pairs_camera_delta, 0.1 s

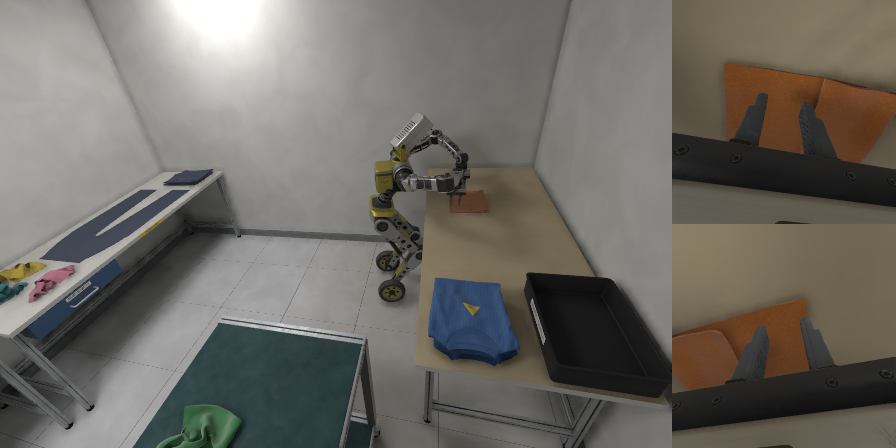R 754 -127 1987, 13 83 53, -96 -3 29, 36. L 853 -254 2158, 14 84 53, 96 3 -29, 36. Base. Camera 1913, -13 -83 -54

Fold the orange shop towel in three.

R: position x=+0 y=+0 z=+0 | L: position x=-19 y=+6 z=+10 rotation rx=+0.2 ry=-0.2 rz=+0.3
